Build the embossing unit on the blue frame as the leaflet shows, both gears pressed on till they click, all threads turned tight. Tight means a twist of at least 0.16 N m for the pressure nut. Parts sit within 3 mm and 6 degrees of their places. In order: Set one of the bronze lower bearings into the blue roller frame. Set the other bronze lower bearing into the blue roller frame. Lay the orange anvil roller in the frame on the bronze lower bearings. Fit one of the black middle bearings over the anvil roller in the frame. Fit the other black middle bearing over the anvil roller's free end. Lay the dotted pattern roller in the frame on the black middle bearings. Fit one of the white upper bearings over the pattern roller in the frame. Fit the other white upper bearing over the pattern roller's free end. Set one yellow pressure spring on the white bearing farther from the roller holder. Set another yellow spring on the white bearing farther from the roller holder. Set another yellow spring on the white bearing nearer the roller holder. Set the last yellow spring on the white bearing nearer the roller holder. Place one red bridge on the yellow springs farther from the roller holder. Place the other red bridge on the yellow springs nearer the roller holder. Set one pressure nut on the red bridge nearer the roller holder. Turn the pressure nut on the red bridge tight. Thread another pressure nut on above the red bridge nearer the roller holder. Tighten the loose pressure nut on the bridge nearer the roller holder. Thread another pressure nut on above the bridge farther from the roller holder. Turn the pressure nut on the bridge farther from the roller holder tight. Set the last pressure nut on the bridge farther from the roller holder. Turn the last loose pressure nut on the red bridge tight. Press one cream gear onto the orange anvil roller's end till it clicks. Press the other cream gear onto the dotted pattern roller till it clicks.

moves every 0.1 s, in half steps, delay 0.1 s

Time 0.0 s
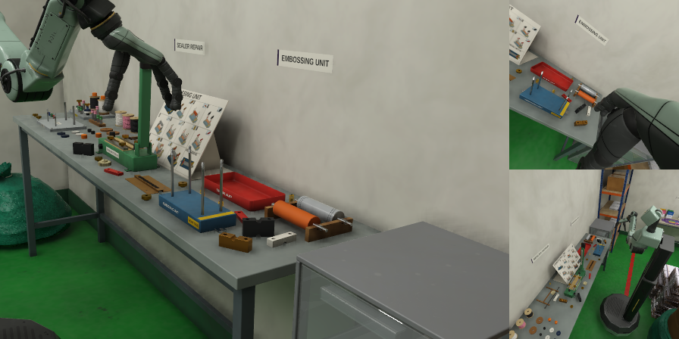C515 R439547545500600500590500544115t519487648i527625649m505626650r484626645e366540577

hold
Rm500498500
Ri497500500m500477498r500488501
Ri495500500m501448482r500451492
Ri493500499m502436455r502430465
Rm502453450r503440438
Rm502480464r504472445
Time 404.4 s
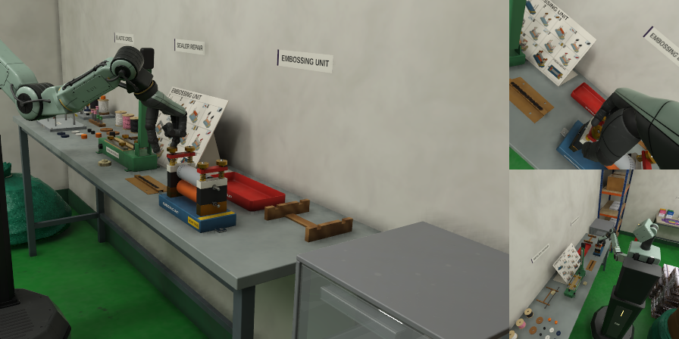C515 R440589626499600500576501565022t519528649i520585650m508552590r486549579e349561638

R495498452
R474498464i500497500
R458498481
R455500504i500493499
R458502531i501492499
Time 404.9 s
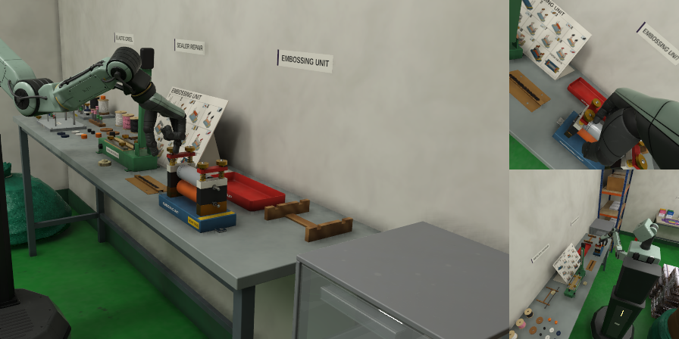C515 R439588616500600500577500564025t519528649i519591651m508552590r486549579e348559633

R477502547i500497499
R506502551
R528502536i499501500
R542502519i499505501
R544500495i499506501
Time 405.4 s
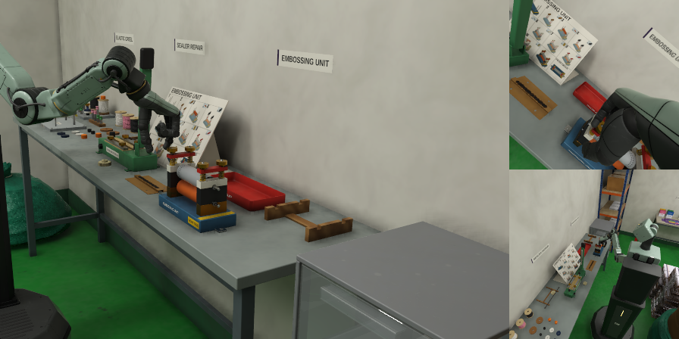C515 R436589626499600500577501564019t519528649i520580649m508552590r486549579e346565638

R537500471i498506501
R520500456i499503500
R494500454i499500500
R473498462i500497500
R457498479
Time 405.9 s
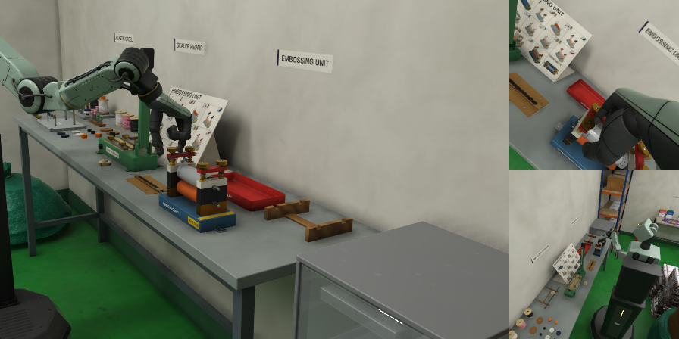C515 R443589619499600500576501564024t519528649i519590650m508552590r486549579e350557634

R455500504i501492499
R458502531i501491499
R477502547i500497499
R505502548
R534502537i499502500
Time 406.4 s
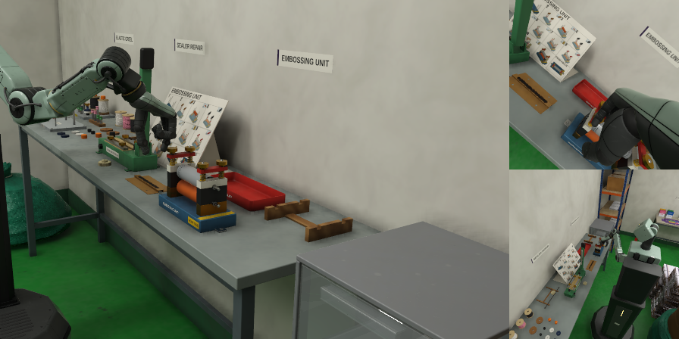C515 R433589621500600500577500564021t519527649i520582650m508552590r486549579e344566636

R559502520
R556498507i498507501
R531498499i498506501
Ri499502500
Ri500500501
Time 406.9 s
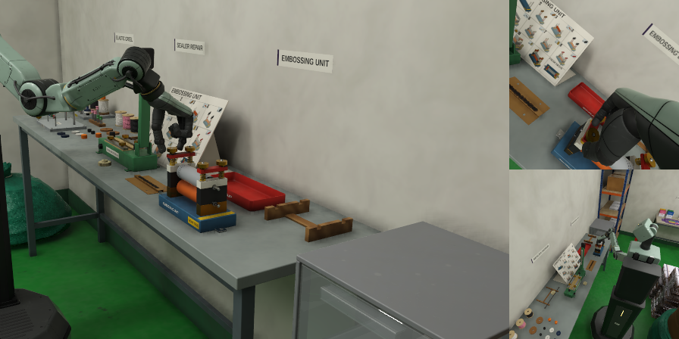C515 R444589627499600500576501564022t519528649i520585650m508552590r486549579e351559638

Ri500499500
Ri500499500
hold
R501502498
R501502498
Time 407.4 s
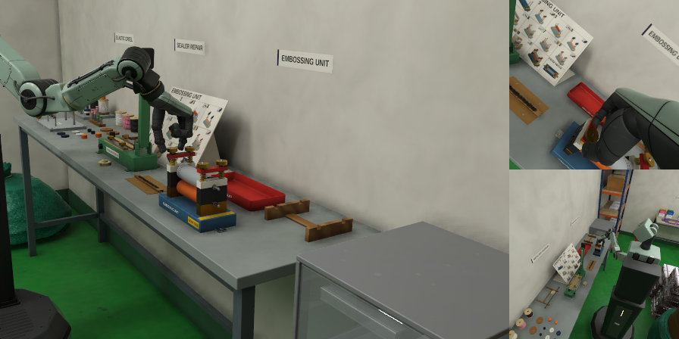C515 R444589627499600500577500564022t519528649i520585650m508552590r486549579e351560638

hold
hold
R501498483
R499498462
R492500455
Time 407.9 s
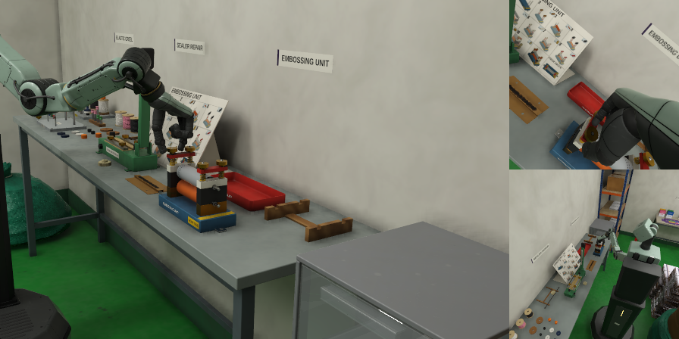C515 R444589625500600500577501564022t519528649i520585650m508552590r486549579e351559637

R481500459
R468500473
R457500489i500497499
R457500514i501496499
R464502537i500497499
